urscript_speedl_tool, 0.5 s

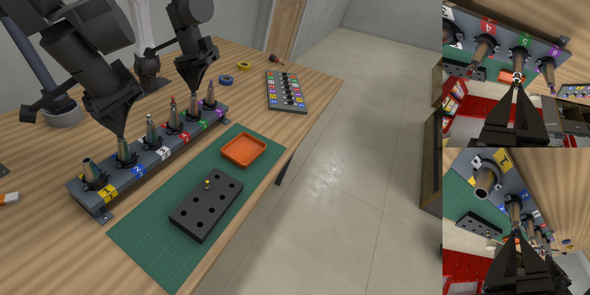R -188 323 373, 36 91 23, -54 0 84, 10. L -47 321 570, 38 90 -19, 46 -1 89, 9. Camera 472, 6 69 72, 100 -9 0

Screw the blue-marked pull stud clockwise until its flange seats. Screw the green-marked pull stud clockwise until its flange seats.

speedl(in_tool([-0.003, 0.005, 0.002, 0.94, 0.00, 2.00]), a=5) # right
rq_move(255) # right
speedl(in_tool([-0.001, 0.002, 0.001, 0.97, 0.00, 2.01]), a=5) # left
rq_move(255) # left
